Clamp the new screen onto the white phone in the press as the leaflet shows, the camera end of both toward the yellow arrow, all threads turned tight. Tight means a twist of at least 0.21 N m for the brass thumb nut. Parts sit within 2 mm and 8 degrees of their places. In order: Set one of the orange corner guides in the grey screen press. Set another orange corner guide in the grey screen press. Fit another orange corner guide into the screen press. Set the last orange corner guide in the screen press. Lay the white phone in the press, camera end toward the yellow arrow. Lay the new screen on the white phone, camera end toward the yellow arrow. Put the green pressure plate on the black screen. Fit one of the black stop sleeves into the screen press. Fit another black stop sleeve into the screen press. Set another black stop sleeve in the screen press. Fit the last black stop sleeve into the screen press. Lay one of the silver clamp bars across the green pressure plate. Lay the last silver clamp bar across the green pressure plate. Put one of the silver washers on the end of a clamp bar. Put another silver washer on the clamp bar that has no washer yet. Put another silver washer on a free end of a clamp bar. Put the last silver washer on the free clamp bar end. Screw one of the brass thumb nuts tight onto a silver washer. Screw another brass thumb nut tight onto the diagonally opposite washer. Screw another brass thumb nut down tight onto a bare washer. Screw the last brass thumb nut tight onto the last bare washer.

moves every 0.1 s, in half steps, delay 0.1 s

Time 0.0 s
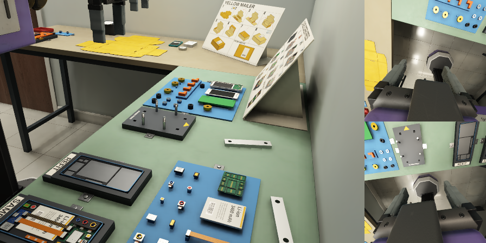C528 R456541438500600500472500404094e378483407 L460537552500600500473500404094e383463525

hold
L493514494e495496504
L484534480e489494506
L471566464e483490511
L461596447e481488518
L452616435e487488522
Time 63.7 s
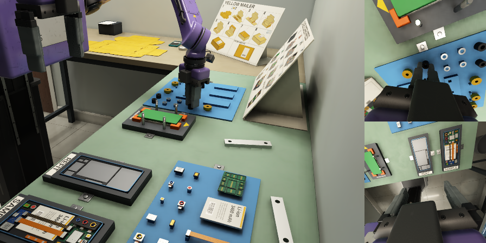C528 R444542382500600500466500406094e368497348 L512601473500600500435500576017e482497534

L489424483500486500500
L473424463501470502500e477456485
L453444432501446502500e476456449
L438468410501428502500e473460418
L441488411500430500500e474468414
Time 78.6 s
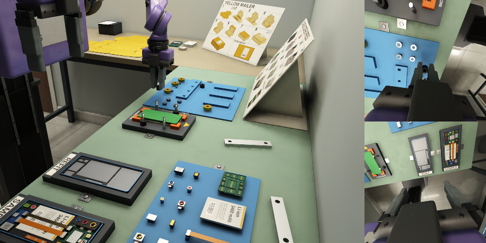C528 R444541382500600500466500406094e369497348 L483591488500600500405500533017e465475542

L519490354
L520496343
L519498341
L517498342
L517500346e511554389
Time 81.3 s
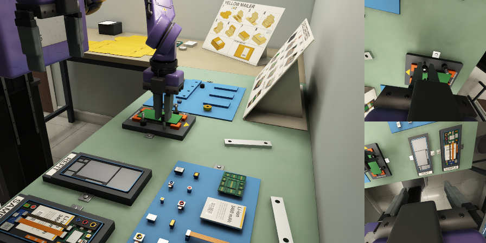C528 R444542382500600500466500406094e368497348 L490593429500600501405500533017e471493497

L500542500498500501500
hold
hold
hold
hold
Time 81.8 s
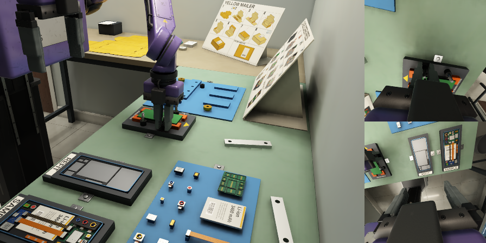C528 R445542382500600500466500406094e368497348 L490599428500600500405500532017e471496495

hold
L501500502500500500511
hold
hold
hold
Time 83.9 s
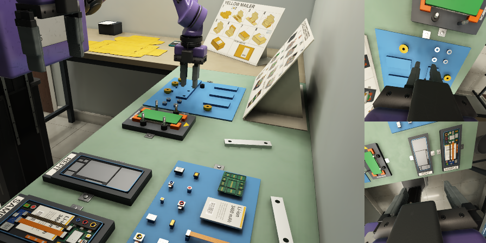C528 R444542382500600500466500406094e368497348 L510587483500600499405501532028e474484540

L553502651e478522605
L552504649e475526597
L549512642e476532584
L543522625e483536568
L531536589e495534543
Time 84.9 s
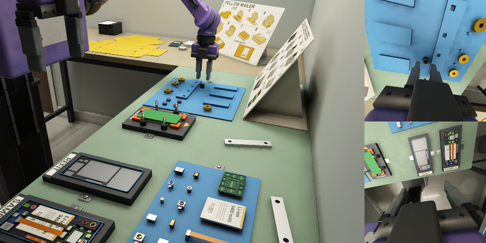C528 R445542382500600500466500406094e368497348 L524595523500600499405500533028e469495568

hold
L500516500
L500530500
L500536500
L500532500
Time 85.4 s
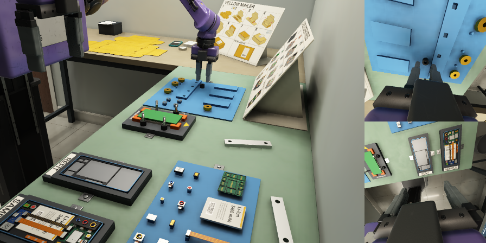C528 R444542382500600500466500406094e368497348 L524598523500600500405500532028e470495567

L502520499
L500510500
hold
L500500500500500500472
hold
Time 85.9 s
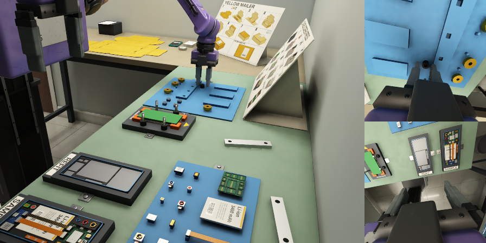C528 R444542382500600500466500406094e368497348 L524601523500600500405500532025e471497566

L500500500
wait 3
L500476500
L499450498
L490426485e476468509
L476422464e476462498
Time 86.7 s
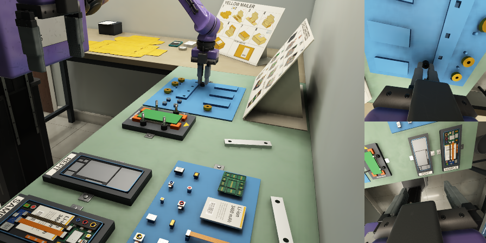C528 R445542382500600500466500406094e368497348 L524598523500600500405501532016e470495567

L454442430e487458477
L437468400e501458452
L424488379e511460432
L418496368e515464420
L416498367e515466411
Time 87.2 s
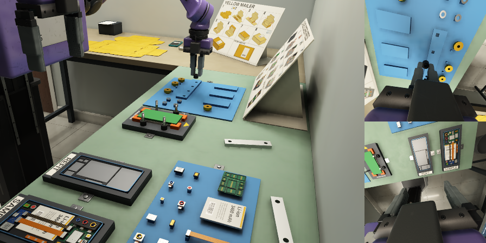C528 R444541382500600500466500406094e368497348 L515587508501600500405501532016e468487561

L414498368e513470403
L414500368e510474398
L414500368e506480393
L416500369e502484392
L421500376e497490396
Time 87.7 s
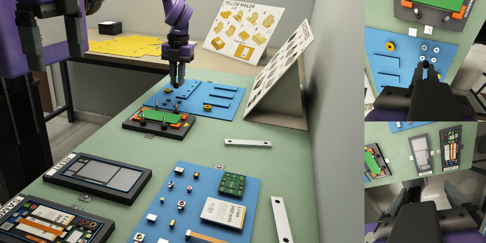C528 R444542382500600500466500406094e369497348 L497587480501600500405500532016e470480540

L437500400e493496415
L453500428e494500440
L474500461
hold
L498500494
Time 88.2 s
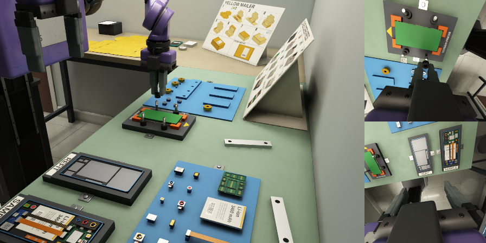C528 R444542382500600500466500406094e368497348 L484587461500600500405500532016e469478523

L499498498500500500500
hold
hold
L500504500
L500510500
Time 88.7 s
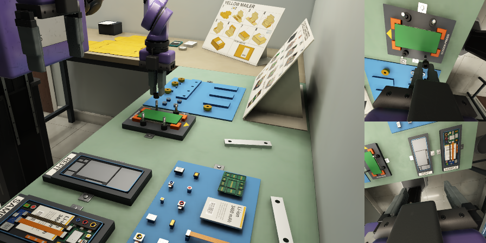C528 R444542382500600500466500406094e368497348 L484587460500600500405500532016e469478523

L500516500
L502518499
L500514500
hold
hold
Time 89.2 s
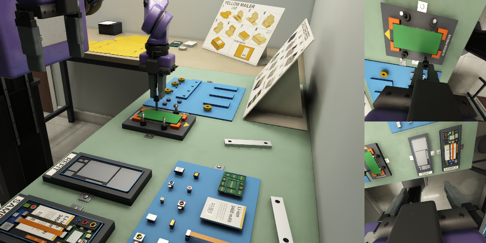C528 R444542382500600500466500406094e368497348 L484590460500600500405500532016e470480521

hold
L500520500
L500538500
L500548500
L500544500
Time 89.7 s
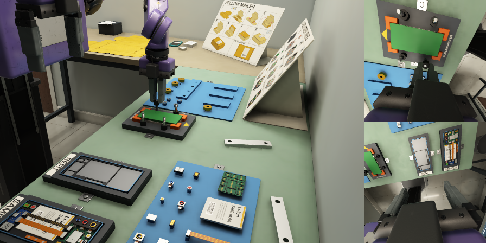C528 R444542382500600500466500406094e368497348 L484594460500600500405500532016e471481520

L500530500
hold
hold
hold
L500500500500500500512
hold
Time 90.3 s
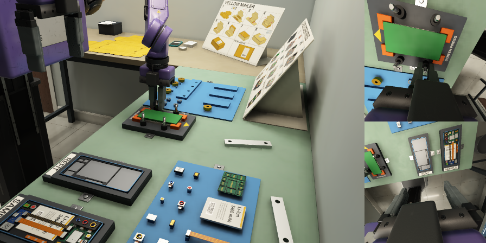C528 R444542382500600500466500406094e368497348 L484599460500600500405500532016e472483517

hold
hold
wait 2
L501474502
L500448504
L500416523e478460560
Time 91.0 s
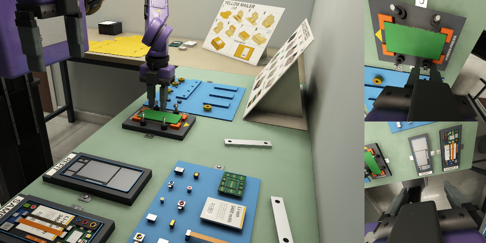C528 R445542382500600500466500406094e368497348 L484597460500600500405500532028e472483517

L499398548e469454587
L500400584e461454617
L500410613e453462635
L500422630e444474647
L500430630e439488645
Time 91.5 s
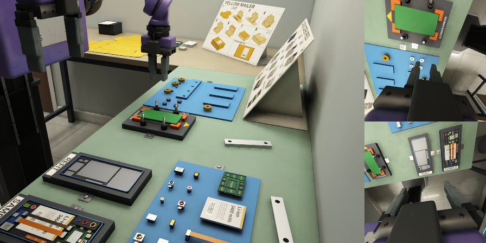C528 R444542382500600500466500406094e368497348 L484577474501600499405501532028e465474536

L499444610e443498620
L499460582e453504586
L499478548e471504547
L500490522e486502520
Le498500505
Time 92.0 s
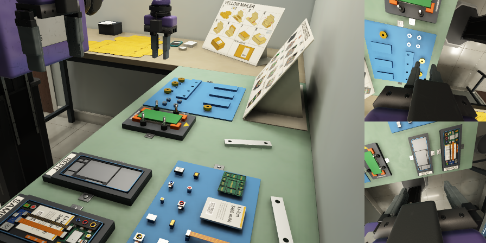C528 R444542382500600500466500406094e368497348 L484568493500600499405501532028e454473560

hold
hold
hold
B500500503
B501500511
B502500524
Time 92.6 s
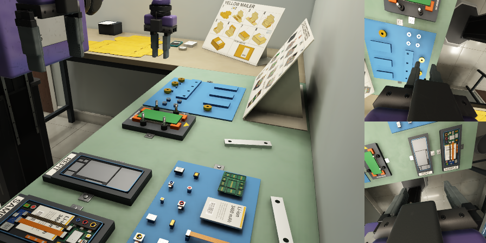C528 R445542382500600500466500406094e369497348 L484567493500600500405500532028e454473561

L501500502 B504500537
R503500503 B505500549
L501500504 B506500558
B506500565
R501498502 L499500503 B507500571
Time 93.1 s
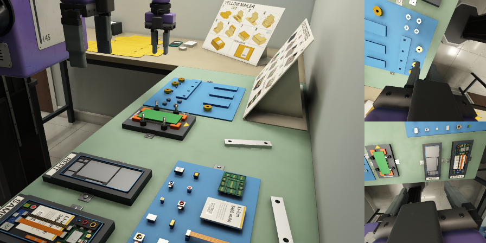C528 R460542393500600500480500402094e390497348 L483567508500600500402500518028e443473571

B507501576
B508501578
R501500502 B508501576
B507501573
B506501569
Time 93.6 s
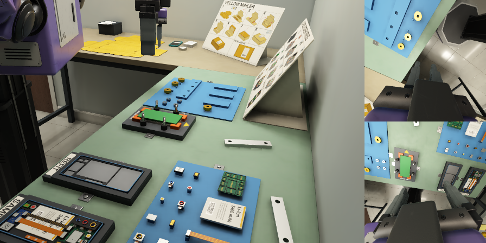C528 R485541418500600500508500400094e430497355 L474567536500600500401500490028e418473585

B506500563
R497500499 B505500554
B504500543
B503500532
R499500496 L501498497 B502500520
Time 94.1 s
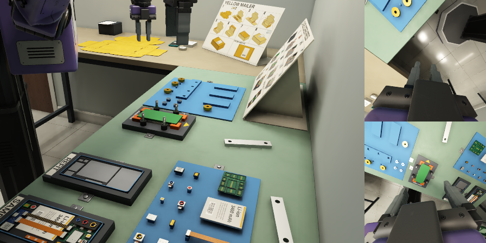C528 R498542442500600500530500405094e458497369 L462567555500600500405500468028e397473590

hold
R499500496 L501500497
hold
hold
hold
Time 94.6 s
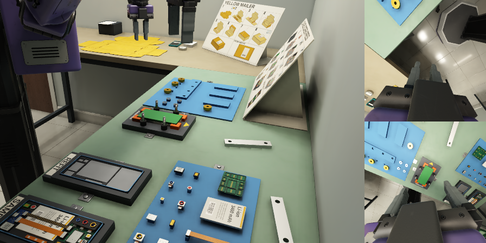C528 R500542446500600500533500406094e463497371 L460567557500600500406500465028e394473590

R502502499500500500460
R514514492500504500460e505514496
R532530482500508500460e510528492
R556554468500512500482e514540491
R577574456500516500500e511540489
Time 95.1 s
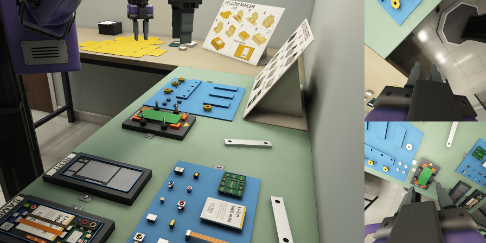C528 R502544445500600500532500405044e463499371 L460567557500600500406500465028e394473590

R591588446500520500500
R594594443500522500500
R596596442499522498500
R598596442499522498500
R600594441499522498500
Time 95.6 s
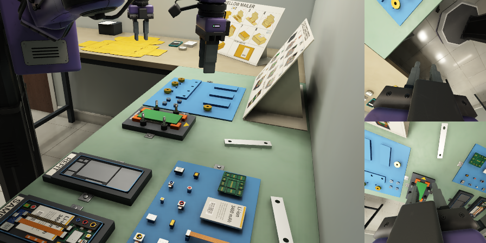C528 R520561434499600500518501402036e466506370 L460567557500600500406500465028e394473590

R600596441499524498500
R598596444499522498500
R593596448499522498500
R574594459499516498500
R553590471499512498500
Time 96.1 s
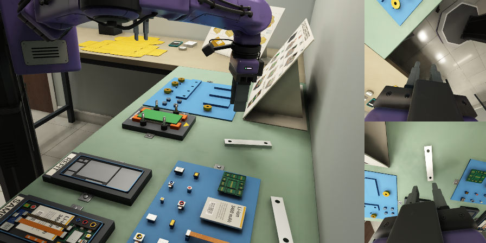C528 R540581422499600500502500400036e474509375 L460567557500600500406500465028e394473590

R529580485
R512566493
R504542499
hold
hold
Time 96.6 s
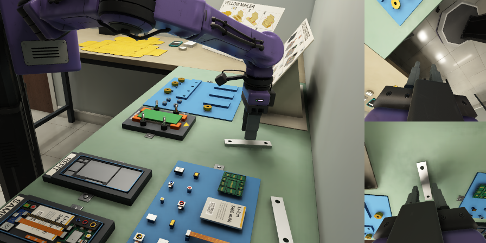C528 R547597418499600500497500400036e479513380 L460567557500600500406500465028e394473590

hold
R500512500
R501526497
R501534497
R502532499
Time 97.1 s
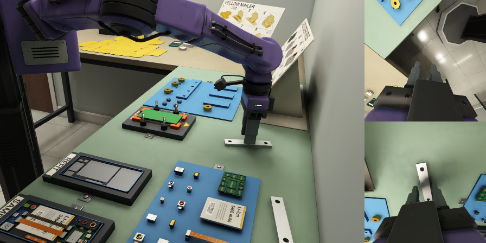C528 R547601418500600500497500400036e479514380 L460567557500600500406500465028e394473590

R500522500
hold
hold
R498500501502500499464
hold
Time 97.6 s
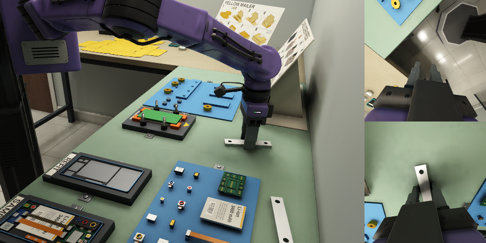C528 R547604418500600500497500400036e480516381 L460567557500600500406500465028e394473590

hold
hold
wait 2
R500476500
R500450500500502500500
R494420502500508500500
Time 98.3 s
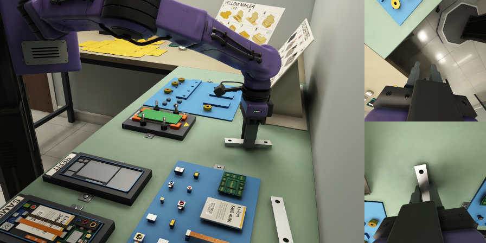C528 R547603418500600501497501400023e480516380 L460567557500600500406500465028e394473590

R484408508500518500500
R458424518498542501500
R430452531498568501500
R404478541498596501500
R386490549500614500500
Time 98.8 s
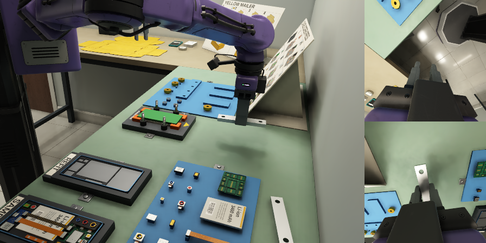C528 R540588422500600500470500405023e474511375 L460567557500600500406500465028e394473590

R378498555501624502500
R374500556501628502500
R374500556501630502500
R376500556500628500500
R381500552500620500500
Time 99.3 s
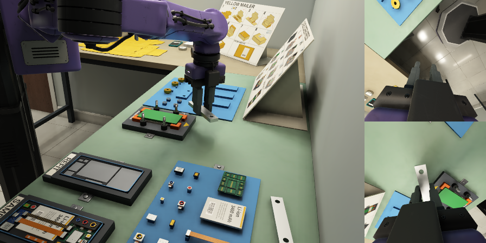C528 R514587433500600499406500465023e466516367 L460567557500600500406500465028e394473590

R394500547500608500500
R419504535502584499500
R445508523503558501500
R471508513501532502500
R487504505501514502500
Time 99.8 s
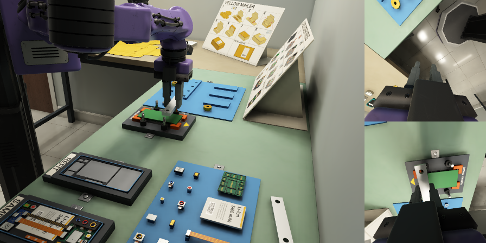C528 R496588441501600500404501529023e463519365 L460567557500600500406500465028e394473590

hold
R498500501
hold
hold
R501504502
R501508502
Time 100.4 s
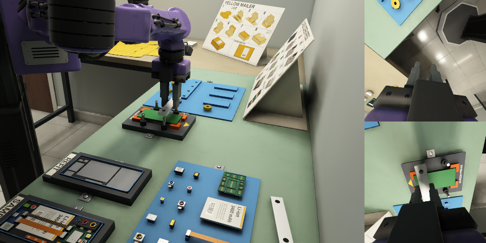C528 R495589441500600500405500532023e463519365 L460567557500600500406500465028e394473590

R501516502
R500518500
R500514500
hold
R500502500
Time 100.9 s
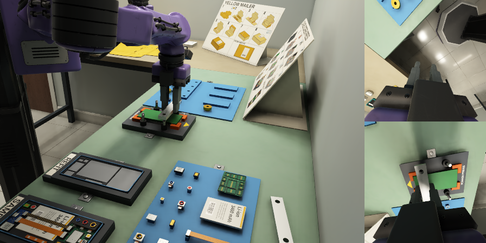C528 R495592442500600500405500532023e464519365 L460567557500600500406500465028e394473590

hold
hold
R500512500
R500524500
R500528500
R500524500
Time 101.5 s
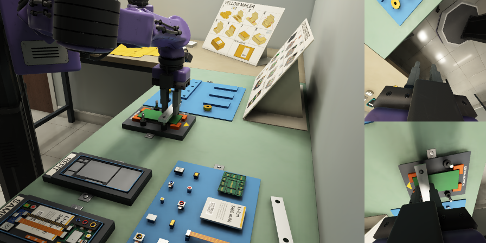C528 R495594441500600500405500532023e464519366 L460567557500600500406500465028e394473590

R500516500
hold
hold
hold
R500500500500500500513
hold
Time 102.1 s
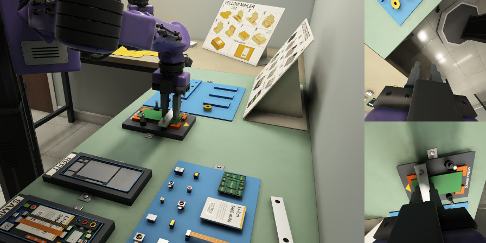C528 R495597442500600500405500532023e465520366 L460567557500600500406500465028e394473590

hold
hold
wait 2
R501476497
R505454490
R520444467500498500500
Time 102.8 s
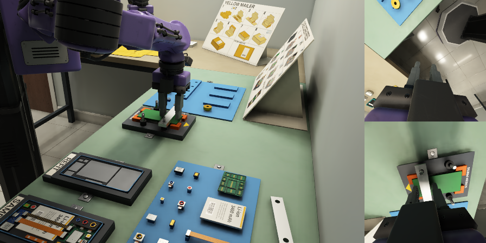C528 R495595441500600500405500532036e465520366 L460567557500600500406500465028e394473590

R536452437500496500500
R556470406500494500500
R568486385500492500500
R575498371498492501500
R578500368498492501500
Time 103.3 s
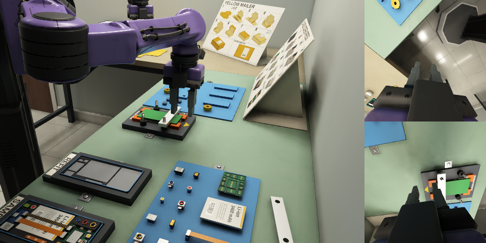C528 R505587425500600501404500529036e454529360 L460567557500600500406500465028e394473590

R579500365498492501500
R579502365498492501500
R579502363497492499500
R579502365497492499500
R579500365497492499500
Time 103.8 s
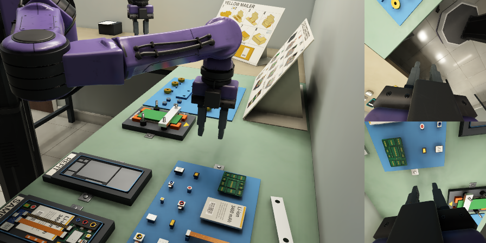C528 R521587397500600501403500523036e448535358 L460567557500600500406500465028e394473590

R579500365497490499500
R579500365497490499500
R579500365497492499500
R581500364497492499500
R578502368497492499500
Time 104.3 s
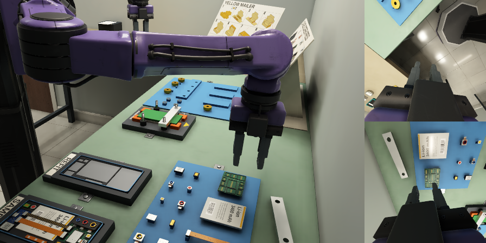C528 R538588370499600501401499517036e454529359 L460567557500600500406500465028e394473590

R569518388497492497500
R555536413
R535552446
R519556471
R507542491
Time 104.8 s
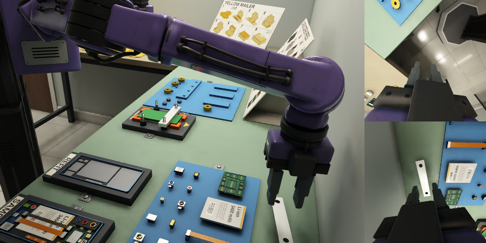C528 R549594350499600500401499513036e469520369 L460567557500600500406500465028e394473590

hold
hold
hold
hold
R500514500
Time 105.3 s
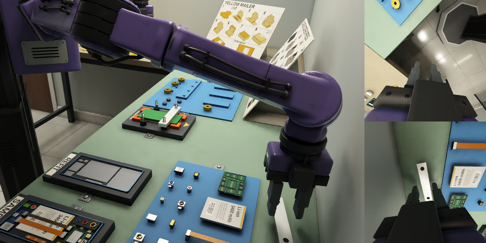C528 R550598350500600499401500513036e471522370 L460567557500600500406500465028e394473590

R498528501
R498534501
R498532501502500499500
R498522501
hold
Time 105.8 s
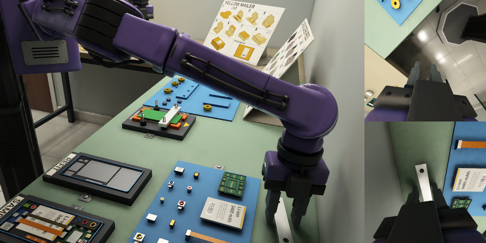C528 R549603350500600500401500513036e472523371 L460567557500600500406500465028e394473590

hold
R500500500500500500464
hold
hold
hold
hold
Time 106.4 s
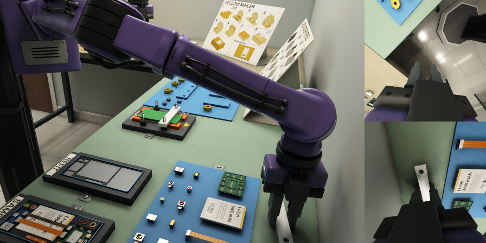C528 R549604350500600500401500513023e472524371 L460567557500600500406500465028e394473590

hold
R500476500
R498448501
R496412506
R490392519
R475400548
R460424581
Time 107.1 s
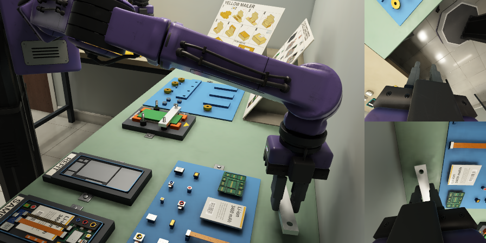C528 R549593351501600500401501513024e468520368 L460567557500600500406500465028e394473590

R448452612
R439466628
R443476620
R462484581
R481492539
